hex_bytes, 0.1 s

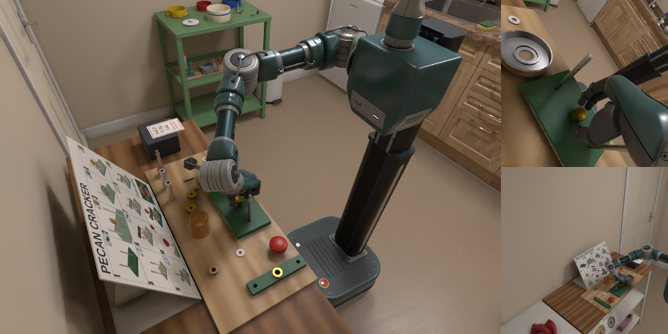R -20 690 572, 1 100 -2, 50 1 87, 33, tips 15 23 124, 24 71 125, 6 71 126, -10 40 66, -22 40 59. Base. Camera 746, 1 70 71, 100 -2 0

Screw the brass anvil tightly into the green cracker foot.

8008008007FD7FA571A89800800800800800800800800800800800800800800800800800800
